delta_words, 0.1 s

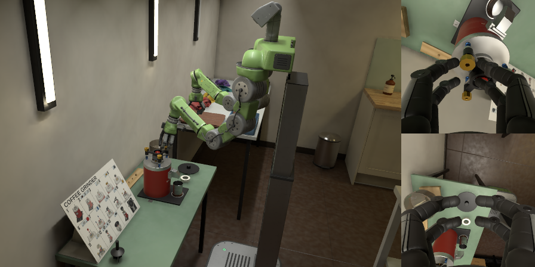R 13 761 2069, 0 100 0, 100 0 -5, 20, tips 19 -18 131, 18 18 130, -18 18 130, -18 -18 130. L -149 817 1676, -26 96 -6, 26 1 -97, 27, tips 18 21 146, 18 -22 147, -18 -21 147, -18 20 146. Base. Camera 1811, 3 40 92, 100 -7 0

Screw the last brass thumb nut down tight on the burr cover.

R right 0 close 1t500500500i500500500m500500500r500500500 L right 4 down 1 near 7 ccw 29 close 1t500500500i500501500m500500500r500500500 B500500500
